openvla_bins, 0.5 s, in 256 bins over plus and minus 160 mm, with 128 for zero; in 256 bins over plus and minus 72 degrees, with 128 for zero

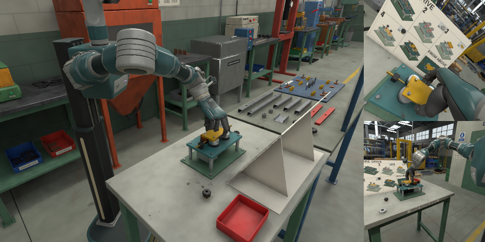R 131 42 872, 1 88 47, 71 32 -63, 55, tips 15 10 124, 24 81 125, 6 81 125, -10 40 66, -21 39 59. Base. Camera 566, -3 -89 -46

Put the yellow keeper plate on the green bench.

128 121 125 128 128 128 103 129 137 127 128 125 127 128 125 127 128 128 124 128 128 126 128 128 128
